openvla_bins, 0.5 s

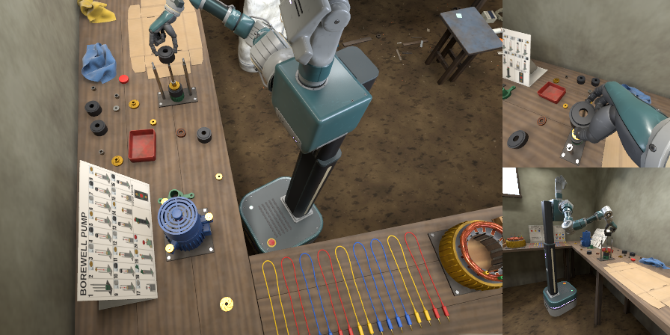R -321 -432 1273, 9 81 57, -98 18 -11, 36, tips 15 11 124, 15 79 125, 6 45 63, -10 42 56, -22 42 51. Base. Camera 2036, 3 -43 -90

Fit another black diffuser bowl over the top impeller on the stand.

128 142 146 128 128 128 55 128 128 128 128 128 128 128 128 128 128 128 128 128 128 128 128 128 128
